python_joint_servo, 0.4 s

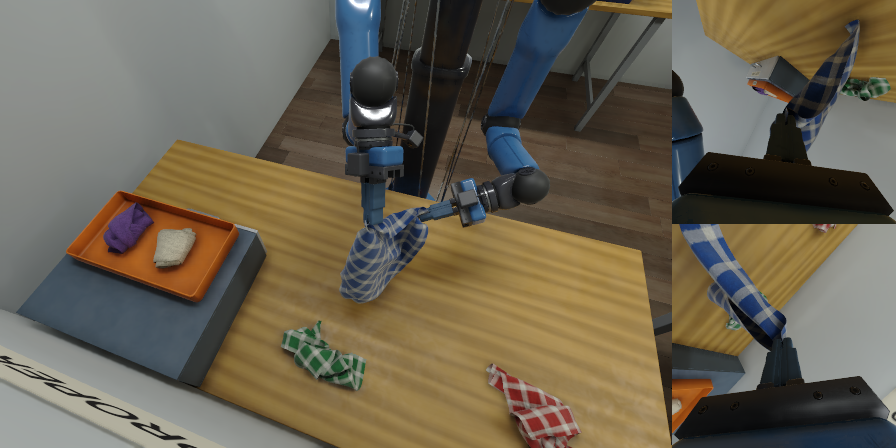R joints -23 30 122 -1 -110 50, 585 -11 391, 62 23 -75, 30 81 51, 2. L joints 10 -9 123 65 -86 -45, 446 77 244, 40 -85 -35, 82 50 -28, 2. Torso joints 728. Base. Camera 909 60 885, -49 -22 -84, -35 94 -4
right.servo_j([-0.394, 0.524, 2.124, -0.025, -1.921, 0.881])
right.gripper.move(0.002)
left.servo_j([0.181, -0.165, 2.154, 1.139, -1.498, -0.785])
left.gripper.move(0.002)
torso.move(0.728)
base.move(0.000, 0.000, 0.000)

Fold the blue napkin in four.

right.servo_j([-0.417, 0.572, 1.983, -0.020, -1.920, 0.888])
right.gripper.move(0.003)
left.servo_j([0.321, -0.191, 2.308, 1.135, -1.636, -0.597])
left.gripper.move(0.003)
